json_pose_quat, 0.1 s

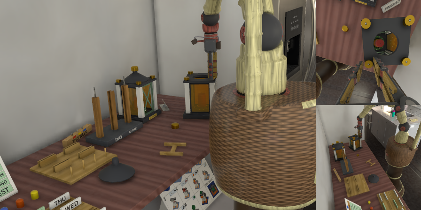R 475 -436 224, 0 0 -100, 39 -92 0, 34. Base. Camera -476 1175 697, 60 -74 -31, -79 -61 -7
{"arm": {"position": [0.475, -0.436, 0.224], "rotation": [0.001, -0.980, -0.201, 0.000], "gripper": 0.034}, "base": [0.000, 0.000, 0.000]}

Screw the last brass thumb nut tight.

{"arm": {"position": [0.474, -0.436, 0.224], "rotation": [0.001, -0.904, -0.428, 0.001]}}
